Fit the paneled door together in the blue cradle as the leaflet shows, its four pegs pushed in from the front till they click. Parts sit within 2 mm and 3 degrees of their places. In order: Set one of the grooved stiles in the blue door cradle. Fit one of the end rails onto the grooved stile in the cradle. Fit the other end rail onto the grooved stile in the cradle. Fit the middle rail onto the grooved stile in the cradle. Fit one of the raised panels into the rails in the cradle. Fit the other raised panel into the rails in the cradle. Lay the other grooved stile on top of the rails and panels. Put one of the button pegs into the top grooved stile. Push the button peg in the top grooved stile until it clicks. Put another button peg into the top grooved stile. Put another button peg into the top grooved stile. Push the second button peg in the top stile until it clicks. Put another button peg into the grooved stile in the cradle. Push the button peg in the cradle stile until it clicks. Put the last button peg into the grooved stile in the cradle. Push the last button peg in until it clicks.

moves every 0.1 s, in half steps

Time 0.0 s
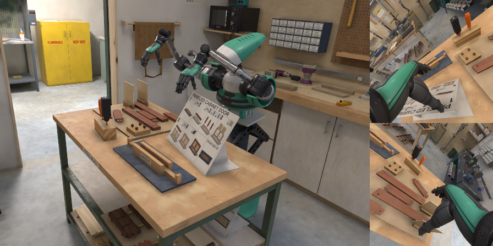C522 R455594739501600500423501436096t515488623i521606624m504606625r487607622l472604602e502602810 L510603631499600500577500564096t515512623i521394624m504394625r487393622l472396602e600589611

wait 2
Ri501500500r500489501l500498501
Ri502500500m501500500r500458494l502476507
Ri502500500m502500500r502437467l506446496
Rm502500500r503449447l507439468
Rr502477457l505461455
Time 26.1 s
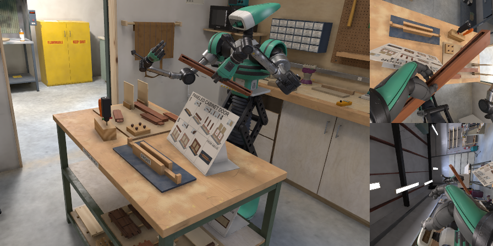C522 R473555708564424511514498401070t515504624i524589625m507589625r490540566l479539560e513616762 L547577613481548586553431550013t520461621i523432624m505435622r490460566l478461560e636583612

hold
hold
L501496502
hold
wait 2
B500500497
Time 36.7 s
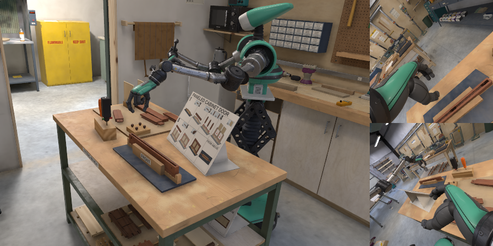C522 R501594719568537436429508430067t515506624i524588625m506588625r490540566l479539560e562606784 L457610561494600494589509545040t516481624i523425625m506426625r490460566l478461560e563578596

R497550453526502527500
R495552455526504527500
R497554459529504528500
R495554461529502528500e503502503
R497556465528502526500
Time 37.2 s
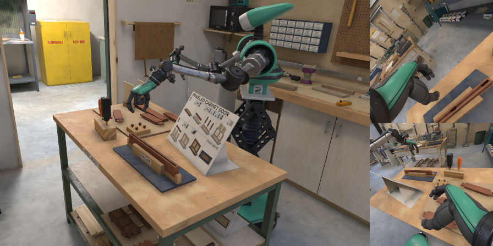C522 R499609708553568449426507433067t515506624i524588625m506588625r490540566l479539560e562607782 L457610561493600494589509545040t516481624i523425625m506426625r490460566l478461560e563578596

R497558467528504526500
R500562468526504527500
R500562470526502527500
R500564475528502526500
R501566477529502528500
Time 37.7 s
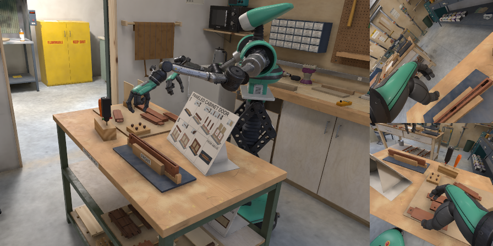C522 R497629700530591470423505436067t515506624i524588625m506588625r490540566l479539560e563609781 L457610561493600494589509545040t516481624i523425625m506426625r490460566l478461560e563578596

R500570481527502529500
R502572487526502527500
R504576492525502525500
R504578499525502525500
R503574501522502522500
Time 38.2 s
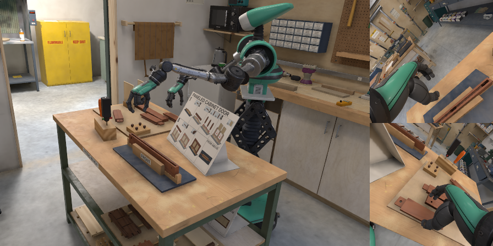C522 R497650699507600493421501438067t515506624i524588625m506588625r490540566l479539560e567613780 L457610561493600494589509545040t516481624i523425625m506426625r490460566l478461560e563578596

R503570503517502518500
R503556501510502511500
R501542502
R500522500503500501500
hold
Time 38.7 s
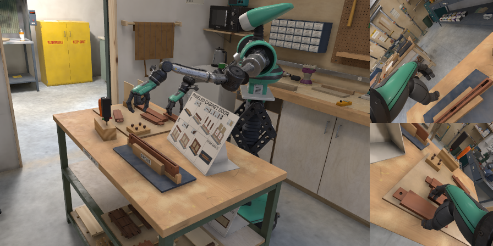C522 R497661699500600500421500439067t515506624i524588625m506588625r490540566l479539560e570617779 L457610561493600494589509545040t516481624i523425625m506426625r490460566l478461560e563578596

hold
hold
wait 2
R499498503 L500500500
hold
hold
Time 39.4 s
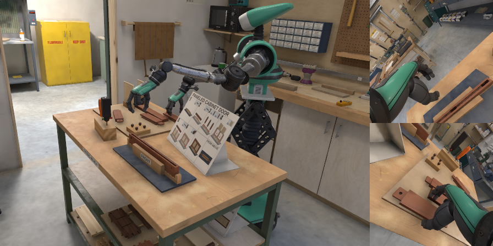C522 R497661699500600500421500439067t515506624i524588625m506588625r490540566l479539560e570617779 L457610561493600494589509545040t516481624i523425625m506426625r490460566l478461560e563578596

hold
R500508500
R501520502
R501528502
R499530503498502501500
R497528503
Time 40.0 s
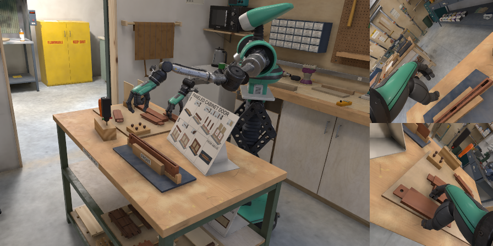C522 R497666700500600500420500439067t515506624i524588625m506588625r490540566l479539560e571618779 L457610561493600494589509545040t516481624i523425625m506426625r490460566l478461560e563578596

R499524503
R501514502
hold
L500502500
Rm501502501
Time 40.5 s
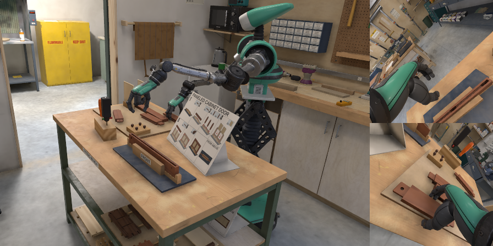C522 R496669700499600499420499440067t515506624i524588625m506587625r490540566l479539560e572619779 L457610561493600494589509545040t516481624i523425625m506426625r490460566l478461560e563578596

Rt501509500i497492500m498500500
Rt503524500i498489501
Rt503527500i500490501m498500500
Rt505535492i499500500
Rt504537487i499488500m499489501
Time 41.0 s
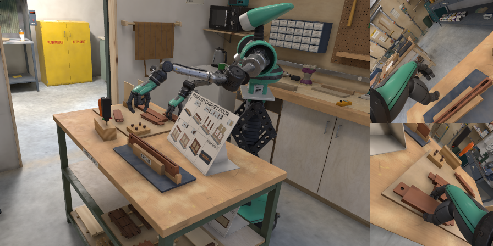C522 R497669700499600499420498440046t517525625i523585626m505587625r490540566l479539560e572619779 L458610561493600494589509545040t516481624i523425625m506426625r490460566l478461560e563578596

Ri498482499m499489501
Rt502527489i499476499m500486500
hold
hold
Rt501528489i499478499
Rm500488499
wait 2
R499496504
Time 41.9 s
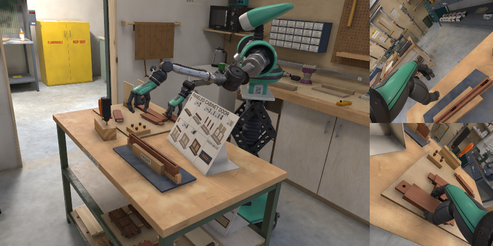C522 R496669700499600499420498440044t519528624i522587627m504587626r490540566l479539560e572619779 L458610561493600494589509545040t516481624i523425625m506426625r490460566l478461560e563578596

R499484504
R496466506
R492452507503498501500
R485446518506496506500e482478517
R474442530508496512500e481474523
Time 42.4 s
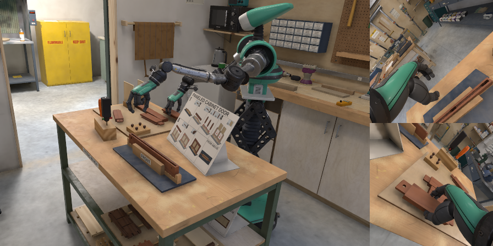C522 R495662701499600501421499439044t518528624i522587627m504587627r490540566l479539560e570616781 L457610561493600494589509545040t516481624i523425625m506426625r490460566l478461560e563578596

R462440544511494515500
R453440554515492518500
R446440558516492522500
R445440561517492524500
R445440563518492523500
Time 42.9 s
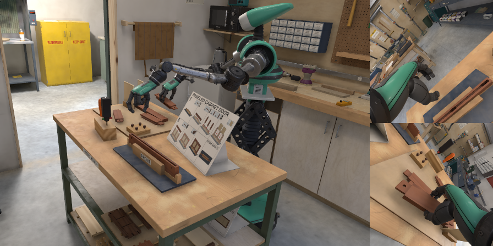C522 R481644717479597514426493433044t518528624i522587627m504587627r490540566l479539560e565608788 L457610561493600494589509545040t516481624i523425625m506426625r490460566l478461560e563578596

R447440562518492523500
R447440560516492522500
R445442561516492522500
R445442563517492524500
R445442563518492523500
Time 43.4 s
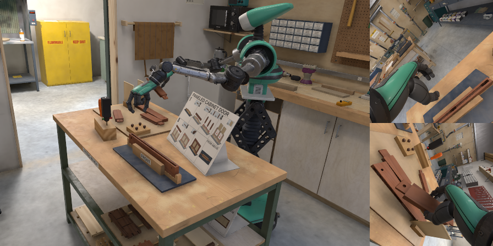C522 R467630732460588525432490427044t518528624i522587627m504587627r490540566l479539560e563600795 L457610561493600494589509545040t516481624i523425625m506426625r490460566l478461560e563578596

R447442562518492523500
R447442560517492524500
R445442563517492524500
R445442563517492524500
R448444560516492522500
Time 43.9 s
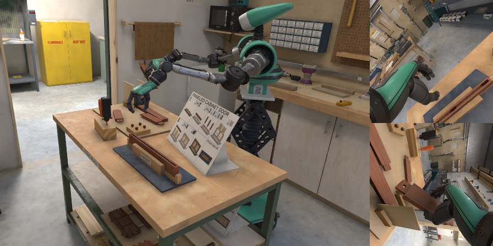C522 R450612751438571534442488420044t518528624i522587627m504587627r490540566l479539560e561592800 L457610561493600494589509545040t516481624i523425625m506426625r490460566l478461560e563578596

R452450557515492520500
R460458545512494517500
R471468533509496514500
R485482518
hold
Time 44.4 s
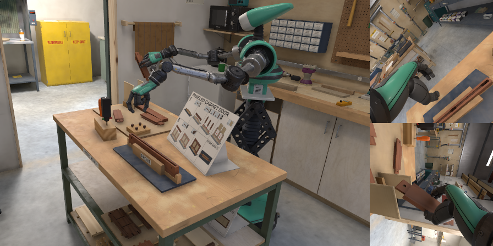C522 R440602761428559537447489416044t518528624i522587627m504587627r490540566l479539560e560587802 L457610561493600494589509545040t516481624i523425625m506426625r490460566l478461560e563578596

hold
R502498499
hold
B500500505
B500500513
B500500523
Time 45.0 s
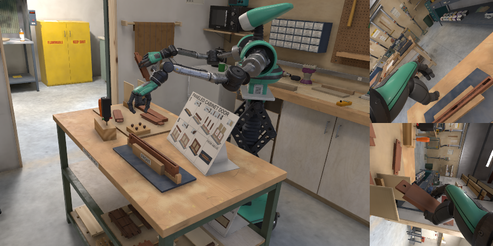C522 R439602760428559537448489415044t518528624i522587627m504587627r490540566l479539560e558587801 L459610560493600494589509546040t516481624i523425625m506426625r490460566l478461560e565578595

B501500532
B501500541
B501501549
B500501556
B500500563
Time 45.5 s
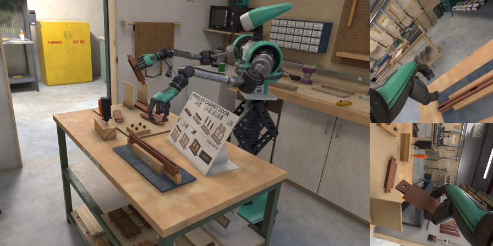C522 R432602729423559524463489408044t518528624i522587627m504587627r490540566l479539560e544587790 L485610535495600493580509560040t516481624i523425625m506426625r490460566l478461560e584578588

B501500569
B501501574
B501501577
B501500580
B501500582
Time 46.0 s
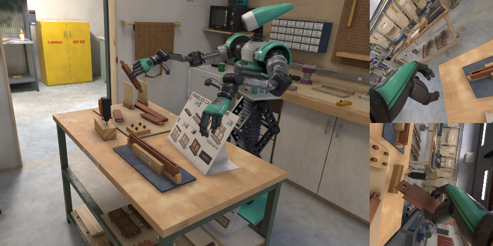C522 R433602684419559504487489402044t518528624i522587627m504587627r490540566l479539560e524587767 L532610508497600492563509578040t516481624i523425625m506426625r490460566l478461560e618578584

B501501582
B501501581
B501500580
B501500577
B501501573
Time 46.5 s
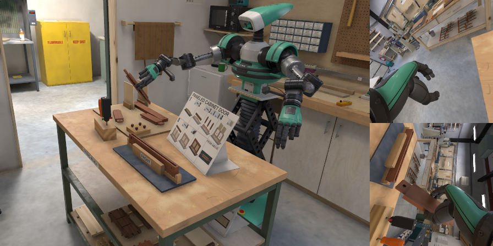C522 R450602625422559478520489403044t518528624i522587627m504587627r490540566l479539560e510587737 L601610492499600491534509594040t516481624i523425625m506426625r490460566l478461560e654578590

B501501567
B500500561
B500500555
B501500547
B501500539
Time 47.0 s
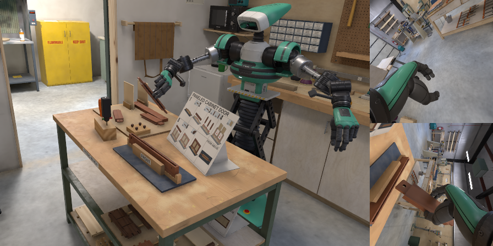C522 R471602593428558462539489409044t518528624i522587627m504587627r490540566l479539560e506587713 L646610493501600491514509599040t516481624i523425625m506426625r490460566l478461560e679578601

L498500501500500500500 B500500530
B500501520
L500498500 B500500510
hold
hold
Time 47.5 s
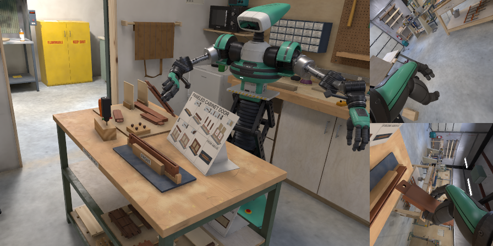C522 R481602581432558456546489412044t518528624i522587627m504587627r490540566l479539560e506587706 L663611496502600491506509599040t515481624i523425625m506426625r490460566l478461560e686578606

hold
hold
hold
hold
R488506508496498508500
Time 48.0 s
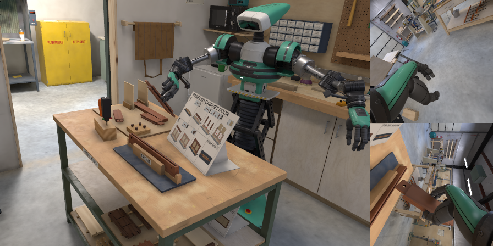C522 R480602582432559456546489412044t518528624i522587627m504587627r490540566l479539560e506587706 L663610496502600491506509599040t515481624i523425625m506426625r490460566l478461560e686578605

R472514516494496515500
R455524524491492522500
R446530527488490527500
R438536529488490532500
R434536531486490532500
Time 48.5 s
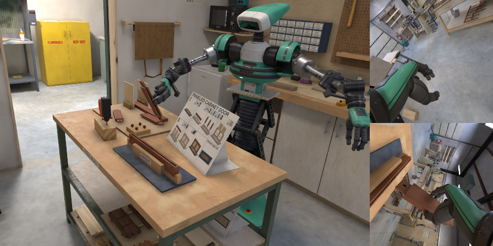C522 R468608587424539447554492416044t518528624i522587627m504587627r490540566l479539560e503591715 L662610496502600491506509599040t516481624i523425625m506426625r490460566l478461560e686578605

R431536532484488535500
R433538533486488534500
R436538530486490532500
R441540526487490530500
R456542521491492522500
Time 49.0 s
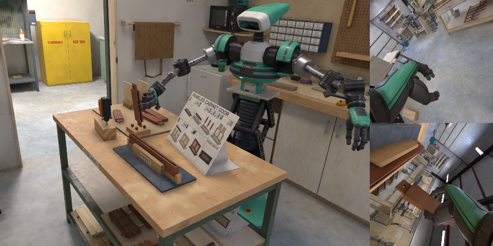C522 R450617595423508436564499423044t518528624i522587627m504587627r490540566l479539560e503593719 L662610496502600491506509599040t515481624i523425625m506426625r490460566l478461560e686578605

R471540514494496515500
R485538507496498508500
R494530502
R498518501501500502500
hold
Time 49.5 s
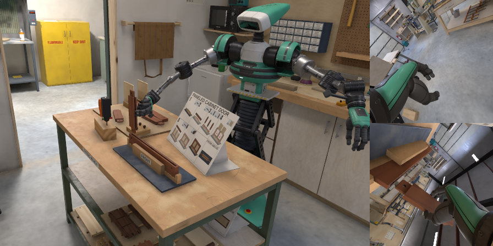C522 R446626596424500434566501425044t518528624i522587627m504587627r490540566l479539560e506596715 L662610496502600491506509599040t515481624i523425625m506426625r490460566l478461560e686578605

hold
hold
R501502502498498501500
R500508500
R502512499499498503500
R502514499
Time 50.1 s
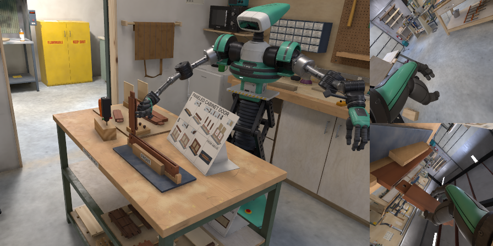C522 R446628596425499433566502425044t518528624i522587627m504587627r490540566l479539560e507597714 L662610496502600491506509599040t515481624i523425625m506426625r490460566l478461560e686578605

R500516500
R500518500
R503522501
R501526502
R500524500
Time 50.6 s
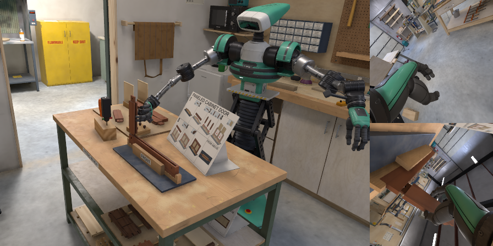C522 R446633597425498433567502425044t518528624i522587627m504587627r490540566l479539560e509599711 L662610496502600491506509599040t515481624i523425625m506426625r490460566l478461560e686578605

R502520499
R500512500
hold
hold
hold
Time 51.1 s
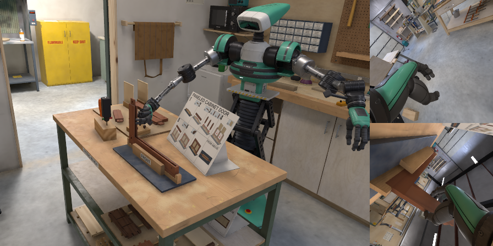C522 R446636596425498433567502425044t518528624i522587627m504587627r490540566l479539560e511599708 L663610496502600491506509599040t515481624i523425625m506426625r490460566l478461560e686578605

Rt501515496i500489500m500494500
Rt501500500i500499500m500499500
Rt500499500i500501500m500501500
R501500502t500499500i500502500m500502500
Rt500499500i500502501m500503500
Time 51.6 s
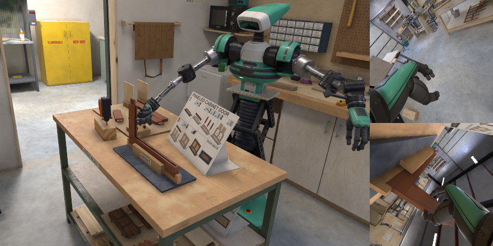C522 R446636596425498433566502425048t518526625i522589627m504589627r490540566l479539560e511599708 L663610496502600491506509599040t515481624i523425625m506426625r490460566l478461560e686578605

Rt500498500i500503501m500503500
Rt499487500i500509499m501508499
Rt498479500i501512498m502507499
Rt498480500m502504499
Rt498488500i501504499m501499499
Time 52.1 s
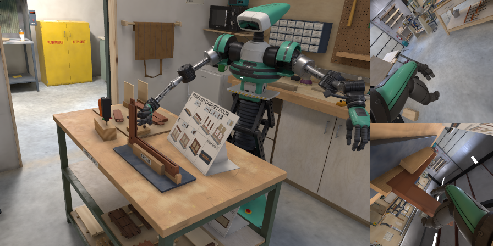C522 R446636596425498433566502425077t516507625i523602626m505597626r490540566l479539560e511600708 L662610496502600491506509599040t515481624i523425625m506426625r490460566l478461560e686578605

Ri501499500m501497499
Ri500497500m501496500
R506500504i500497500m500496500
R515500512i500497500m500497500
R524502526i500497500
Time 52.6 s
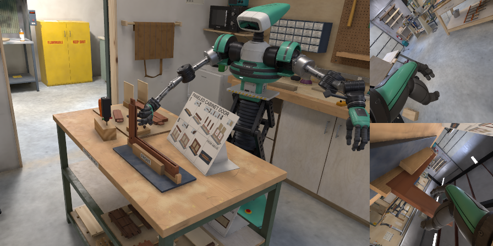C522 R447636597425498433566502425078t515502625i523599626m506592625r490540566l479539560e510600711 L662610496502600491506509599040t515481624i523425625m506426625r490460566l478461560e686578605

R531500536497502499500i500496500
R527500542496504495500i500496500
R517502545496508489500i500496500
R503504546494514483500i500497500
R488506546493520479500
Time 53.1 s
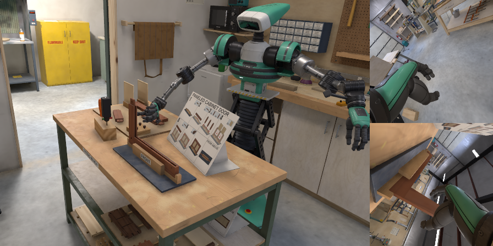C522 R453637608421503438562495421074t515502625i523592626m506591625r490540566l479539560e509608729 L662610496502600491506509599040t515481624i523425625m506426625r490460566l478461560e686578605

R478506548494522475500
R476506546493524473500
R474506547491524473500
R474508549491524473500
R474508547493524473500
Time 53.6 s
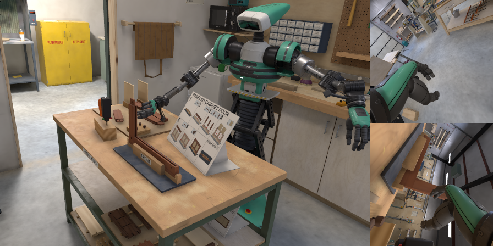C522 R447639620413518453543478412074t515502625i523592626m506591625r490540566l479539560e518618737 L662610496502600491506509599040t515481624i523425625m506426625r490460566l478461560e686578605

R472508548493524473500
R472506548493526473500
R472508549493526473500e570546470
R472508549493524473500e567536460
R470506548491524473500e559526455
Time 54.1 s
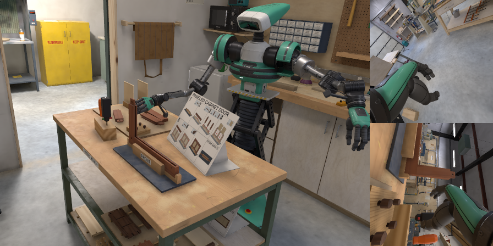C522 R439643635413540472513464408074t515502625i523592626m506591625r490540566l479539560e534629733 L663610496502600491506509599040t515481624i523425625m506426625r490460566l478461560e686578605

R472506548491526473500e550518449
R472508548493526473500e538510456
R471506546493524473500e521502468
R471506546493524473500e507498478
R470506548493524473500e499498485
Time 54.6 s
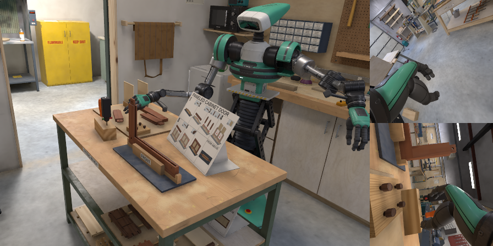C522 R431646649421560487482458411074t515502625i523592626m506591625r490540566l479539560e541631724 L663610496502600491506509599040t515481624i523425625m506426625r490460566l478461560e686578605

R470504548493524473500e491496492
R470506548493524473500e485494499
R470506548494524475500e478490503
R470506548493524473500e475488506
R468504549493524473500e475486500
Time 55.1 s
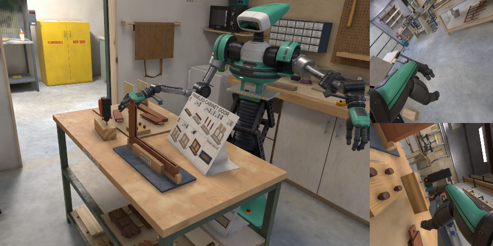C522 R424648661435576498456460420074t515502625i523592626m506591625r490540566l479539560e537629724 L662610496502600491506509599040t515481624i523425625m506426625r490460566l478461560e686578605

R468508549493524473500
R470506548493524473500
R471508550493524473500
R471506550493524473500
R470508548493524473500
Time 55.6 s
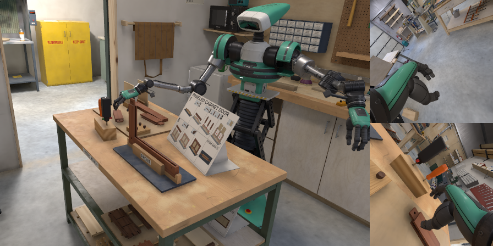C522 R417651674457590504430470435074t515502625i523592626m506591625r490540566l479539560e529624721 L663610496502600491506509599040t516481624i523425625m506426625r490460566l478461560e686578605

R468508549493524473500
R469508551493524473500
R469508551493522473500
R469508551494522475500
R470510548494522475500
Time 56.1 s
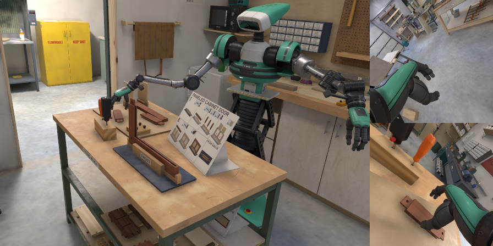C522 R409654689485599503411488456074t515502625i523592626m506591625r490540566l479539560e518615720 L662610496502600491506509599040t515481624i523425625m506426625r490460566l478461560e686578605

R474516542495520479500
R480524534494516483500
R486528522496510489500
R493526511498506494500
R497520505
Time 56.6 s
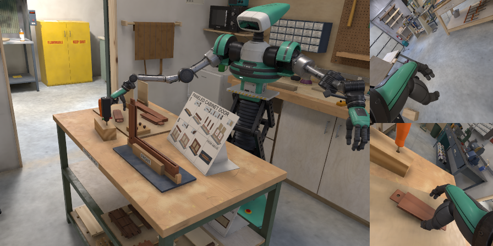C522 R404660697500600500405500468074t515502625i523592626m506591625r490540566l479539560e509605722 L662610496502600491506509599040t515481624i523425625m506426625r490460566l478461560e686578605

hold
hold
hold
hold
R503508501
